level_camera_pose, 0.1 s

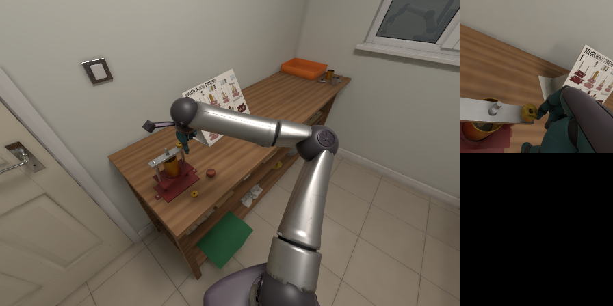R -169 455 521, 0 100 0, -35 0 94, 25, tips 15 19 124, 14 75 125, 7 43 74, -10 40 66, -21 39 60. Base. Camera 650, 0 68 73, 100 0 0
R458614380500600500465500594025t500500500i500500500m500500500r500500500l500500500 B500500500

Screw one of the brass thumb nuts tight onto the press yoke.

R459614377500600500465500594018i503487498l500500499
